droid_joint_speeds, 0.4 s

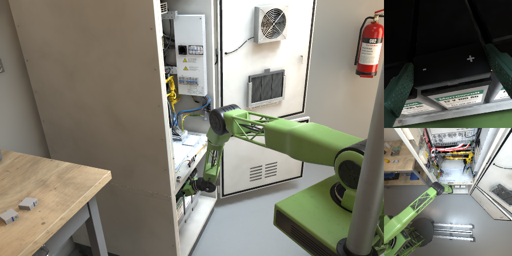R joints 2 96 70 134 51 12, 1074 103 420, 70 53 -47, 61 -80 0, 99. Torso joints 700. Base. Camera -372 801 1603, 78 -45 -44, -52 -85 -5

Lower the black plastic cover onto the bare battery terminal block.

[-0.02, -0.03, -0.02, -0.10, -0.27, 0.10, 0.14, 0.000, 0.000, 0.000, 0.000]
